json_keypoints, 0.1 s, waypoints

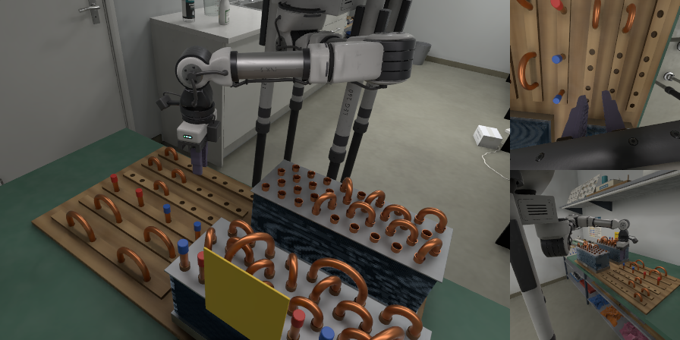R 665 4 155, 0 1 -100, -93 -36 0, 22. Base. Camera 1113 415 596, -69 -41 -59, -55 83 7
{"arm": {"points": [664.9, 3.0, 275.3, 684.1, 11.2, 155.3, 645.2, -3.8, 155.3]}, "base": [0.0, 0.0, 0.000]}

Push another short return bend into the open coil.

{"arm": {"points": [673.0, -63.0, 243.5, 693.6, -59.8, 123.5, 652.5, -67.0, 123.5]}, "base": [0.1, -0.1, 0.000]}
